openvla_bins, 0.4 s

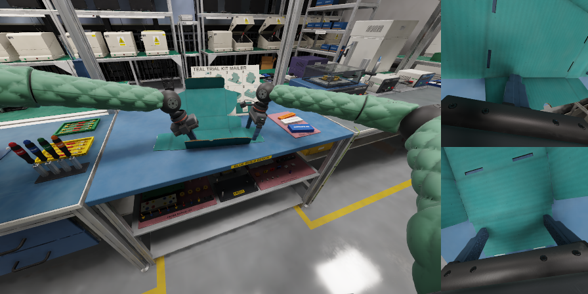R 161 -80 809, -21 78 59, -13 -62 78, 104. L -116 -27 713, 38 70 60, 91 -38 -14, 0. Base. Head -8 38. Camera 457, 0 -78 -62

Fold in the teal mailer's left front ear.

128 128 128 128 128 128 241 94 111 135 141 134 114 3 128 128 128 128 128
